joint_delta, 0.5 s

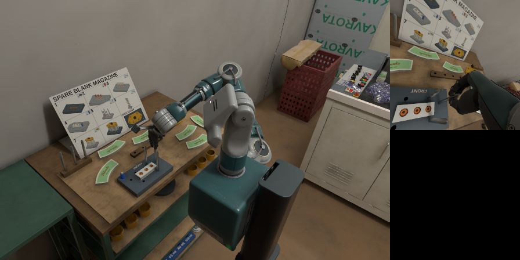R joints 119 39 -113 127 72 -90 118, 469 -105 131, 0 0 -100, 86 -52 0, 1, tips 15 38 124, 24 52 125, 6 54 125, -10 43 57, -22 41 52. Torso joints 633. Base. Camera -206 537 936, 47 -64 -61, -78 -62 5

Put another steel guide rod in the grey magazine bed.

R485497493506483503516499t500506498i499498499m500496498r500499501l500500500 B500500500
